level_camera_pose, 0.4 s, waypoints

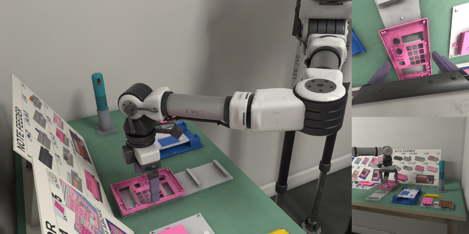R -98 534 639, 0 100 0, 41 0 -91, 110. Base. Camera 581, -2 48 88, 100 5 0
R475633410500600500541500409110 B500500500

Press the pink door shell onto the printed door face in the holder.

R476638410500600500541500409110
